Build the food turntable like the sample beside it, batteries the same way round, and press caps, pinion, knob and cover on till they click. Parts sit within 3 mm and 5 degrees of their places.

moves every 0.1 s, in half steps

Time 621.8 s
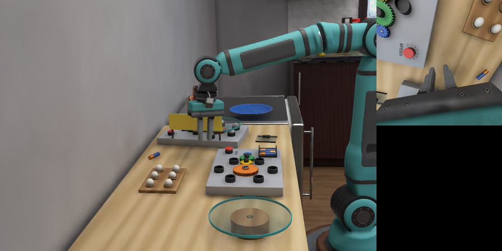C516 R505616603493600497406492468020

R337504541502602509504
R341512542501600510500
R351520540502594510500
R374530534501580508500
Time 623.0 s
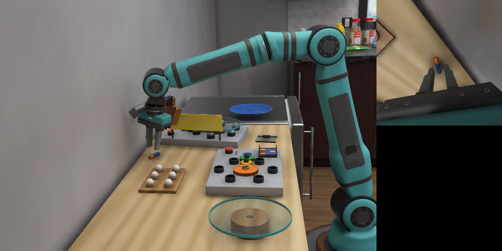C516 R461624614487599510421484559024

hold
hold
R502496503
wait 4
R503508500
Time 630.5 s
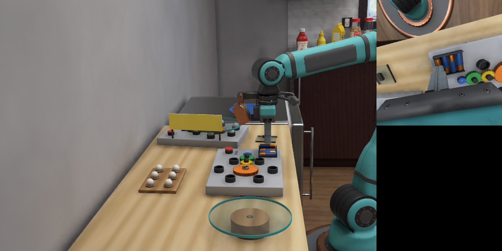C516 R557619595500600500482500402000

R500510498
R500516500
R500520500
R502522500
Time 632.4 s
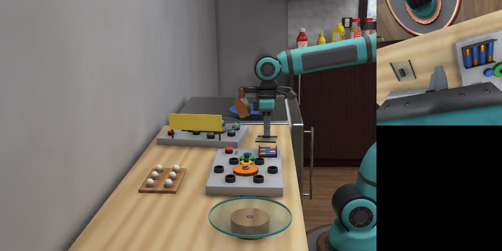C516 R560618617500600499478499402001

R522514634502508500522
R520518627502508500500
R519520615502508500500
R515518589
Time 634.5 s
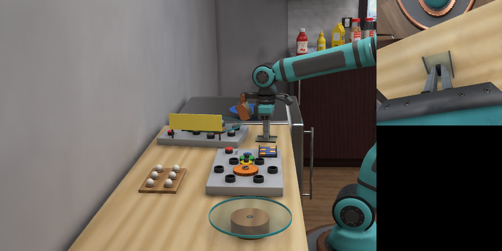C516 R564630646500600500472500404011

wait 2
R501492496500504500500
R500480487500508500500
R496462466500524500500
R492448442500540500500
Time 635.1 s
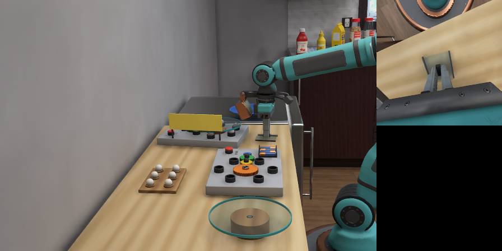C516 R564629645500600500469500405011

R488440411500564500500
R484440390501580502500
R484450375498590501500
R482462372498594501500
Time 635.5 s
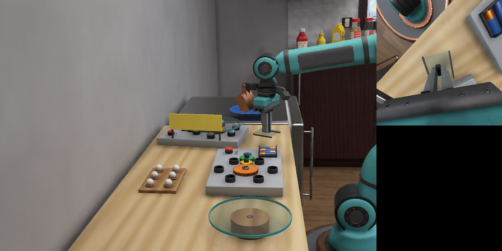C516 R561619628500600501433501426011

R482476370497594500500
R482488370497594500500
R481496370497594501500
R483500375497588501500
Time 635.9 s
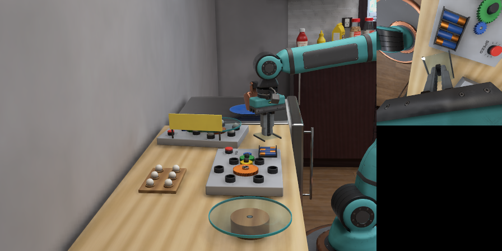C516 R558616607500600501404500471011

R483504384498582499500
R487504407498566500500
R492504433498548500500
R496502460498528500500
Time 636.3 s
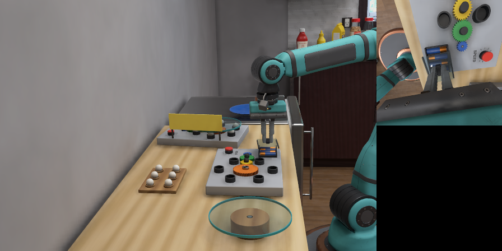C516 R556617591500600501401500511011

hold
hold
R500500498500502500500
hold
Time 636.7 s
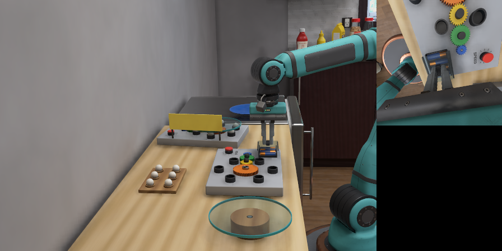C516 R555617589500600500401500517011

hold
hold
R502502500
R502506500
R502510500
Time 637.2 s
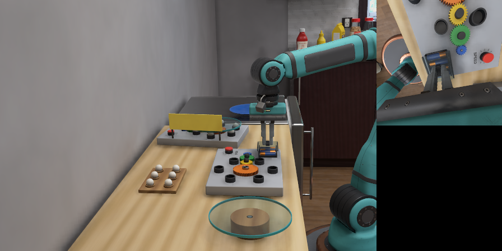C516 R555617589500600500401500517011

R500510500
R500510500
R502508500
hold
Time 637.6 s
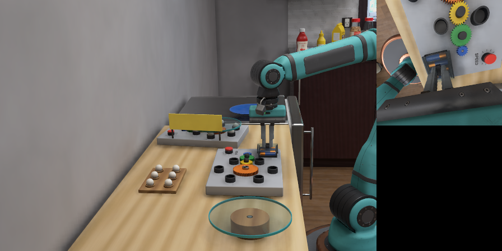C516 R555620589500600500401500517011

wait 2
R500508498
R500516498
R500524500
R500530500
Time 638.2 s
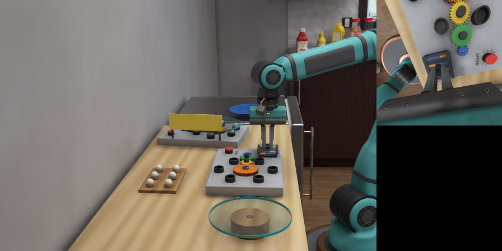C516 R555620589500600500401500517011

R500530500
hold
hold
R500520500
R500510500
R500502500
R500496500
R500494500
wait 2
R500496500
R500498500500500500510
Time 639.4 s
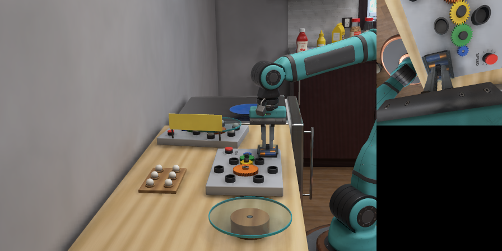C516 R555620589500600500401500517011

R500498500500500500507
hold
R502494498
R500490498
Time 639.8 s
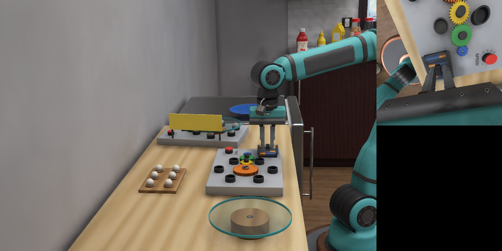C516 R555620589500600500401500517018

R493480497
R481474495500498500500
R457468489
R428468484500496500500
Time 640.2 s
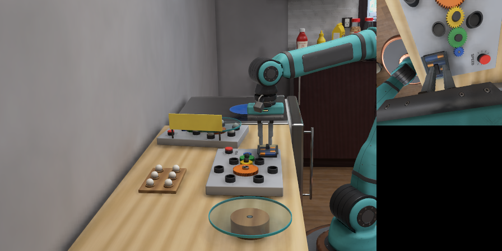C516 R553617588500600500401500516018

R395472477500494500500
R370480473500494500503
R349492467500492500500
R340500466500492500504
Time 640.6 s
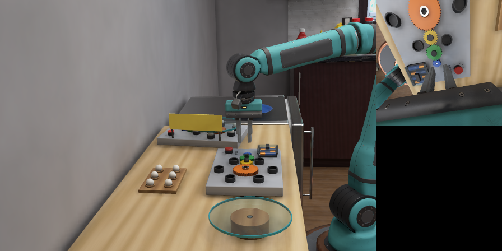C516 R533613584500600500401500513021

R336510463500492500500
R337514465500492502506
R339518465500492502500
R344520467500492502503
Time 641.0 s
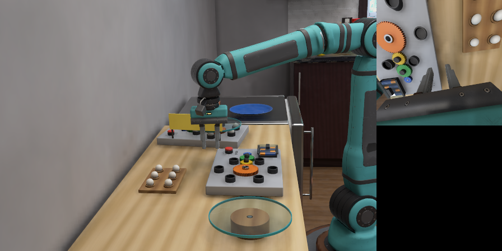C516 R509615579501600500400501509030

R361522472500492502500
R384520476
R419514483498496502500
R447508489
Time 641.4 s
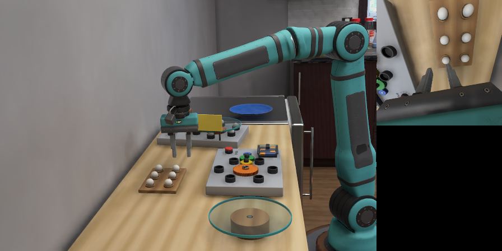C516 R485619574500600500400500505033

R474502495
R490500498
hold
hold
hold
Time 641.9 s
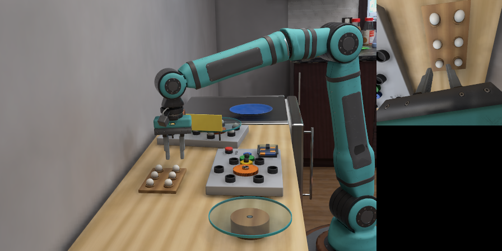C516 R481619573500600500400500504033

hold
R502496502
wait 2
R502508502
R502522502
R502536502
R502540502
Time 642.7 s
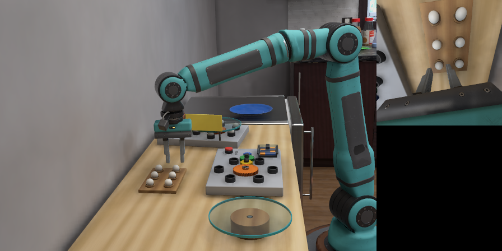C516 R481622573500600500400500504033

R502536502
R504526502
R504516502
R502506502500500500467
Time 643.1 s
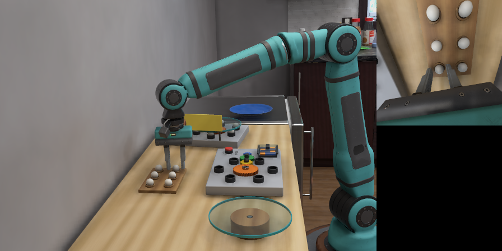C516 R481628573500600500400500504033

R502500500
hold
R502498500
hold
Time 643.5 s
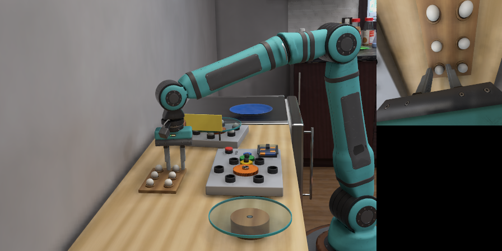C516 R481628573500600500400500504025

R502498502
hold
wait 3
R502490502
R504482500
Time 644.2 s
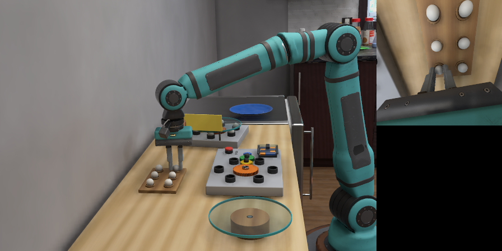C516 R481628573500600500400500504019

R510468500
R520456495
R542448488
R567446479
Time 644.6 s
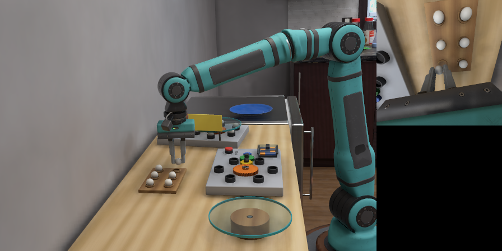C516 R485622572500600500400500504019

R603454469
R628466460
R648480453
R658490449
